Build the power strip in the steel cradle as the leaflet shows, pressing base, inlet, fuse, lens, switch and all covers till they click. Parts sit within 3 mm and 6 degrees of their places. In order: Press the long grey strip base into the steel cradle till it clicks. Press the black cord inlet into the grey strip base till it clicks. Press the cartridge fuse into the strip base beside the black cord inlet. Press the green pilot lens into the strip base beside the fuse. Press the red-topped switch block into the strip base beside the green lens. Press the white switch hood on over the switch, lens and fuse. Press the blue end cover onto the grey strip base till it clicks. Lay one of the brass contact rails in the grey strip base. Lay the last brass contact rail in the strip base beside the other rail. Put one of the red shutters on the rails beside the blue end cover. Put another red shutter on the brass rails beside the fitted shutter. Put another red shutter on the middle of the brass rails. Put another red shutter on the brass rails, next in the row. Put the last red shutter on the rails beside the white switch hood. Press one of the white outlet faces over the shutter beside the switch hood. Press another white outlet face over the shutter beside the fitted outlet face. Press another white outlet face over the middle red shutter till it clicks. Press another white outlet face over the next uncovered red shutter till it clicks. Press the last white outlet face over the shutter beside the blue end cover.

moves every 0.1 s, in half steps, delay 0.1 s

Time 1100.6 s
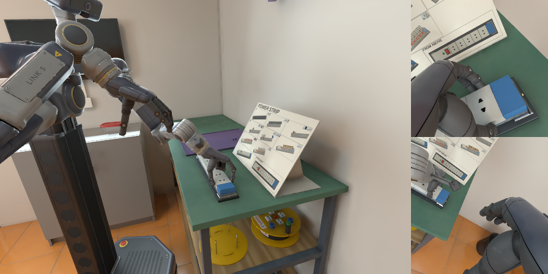C519 R459539373500600500599500517096t515488623i521606624m504606625r487607622l472604602e402533313 L510607415507598479403501474056t515490624i524419626m506419626r490457556l478459551e443578486

L500500503t500504500i500495500m500495500r500501504l500501503
Lt500501500r500502507l501502506
Ll500501503
L497496502r500500503l500500503
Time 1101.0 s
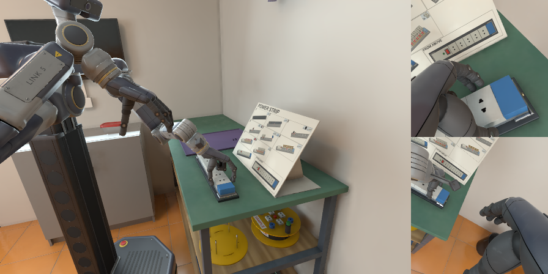C519 R459540373500600500599500517096t515488623i521606624m504606625r487607622l472604602e402533313 L510607415507598479403501474066t515494624i524413626m506413626r490459563l479460556e443578486

L497478502t500499500r500500502l500500502
L496458501r500500502e519486499
L486438498
L475426496r500500502l500500501
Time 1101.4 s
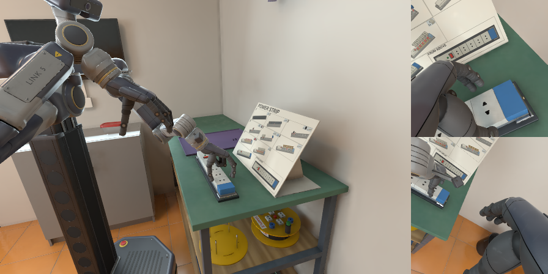C519 R459540373500600500599500517096t515488623i521606624m504606625r487607622l472604602e402533313 L509599415507598479403501474065t515493624i524413626m506413626r490459565l478460558e446576485

L456422490
L438424485
L432436484
L441450486l501501501
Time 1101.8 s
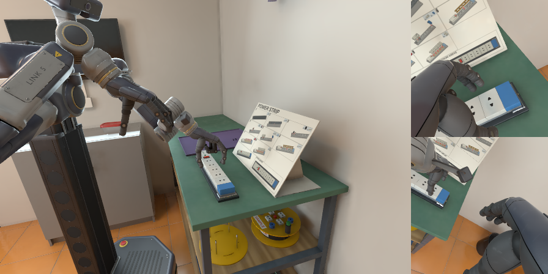C519 R459540373500600500599500517096t515488623i521606624m504606625r487607622l472604602e402533313 L498583412507598479403501474065t515493624i524413626m506413626r490459566l478460559e449573481

L464472491
hold
L497498502
hold
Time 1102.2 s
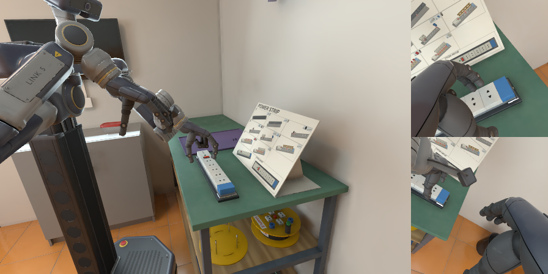C519 R459540373500600500599500517096t515488623i521606624m504606625r487607622l472604602e402533313 L493579411507598479403501474065t515493624i524413626m506413626r490459566l479461560e449573479

hold
hold
hold
hold
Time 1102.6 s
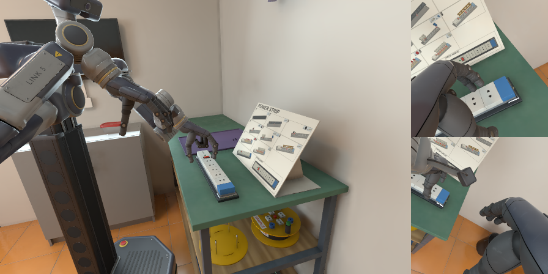C519 R459540373500600500599500517096t515488623i521606624m504606625r487607622l472604602e402533313 L493579411507598479403501474065t515493624i524413626m506413626r490459566l479461560e449573479

hold
hold
hold
hold
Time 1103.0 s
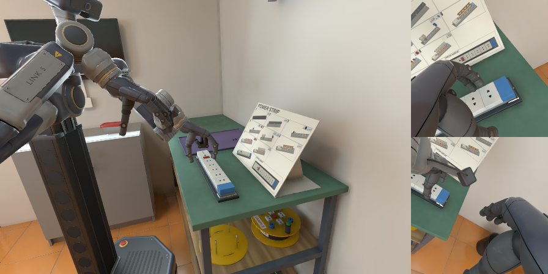C519 R459540373500600500599500517096t515488623i521606624m504606625r487607622l472604602e402533313 L493579411507598479403501474065t515493624i524413626m506413626r490459566l479461560e449573479

done
